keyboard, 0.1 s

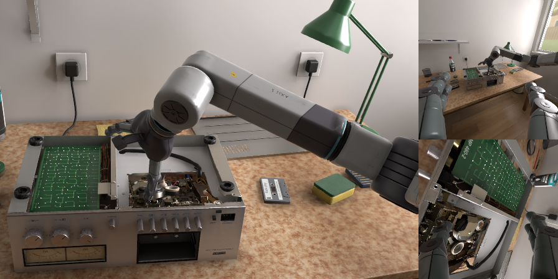R -103 494 774, -39 81 44, -54 -59 60, 126, tips 0 -74 146, 12 74 147, -12 74 147. L -168 264 163, 18 11 98, 98 3 -18, 126, tips 0 75 145, 12 -74 147, -12 -74 147. Camera 1436, 5 49 87, 100 -10 0

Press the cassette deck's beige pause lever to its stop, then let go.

R> thumb 0 -2 0
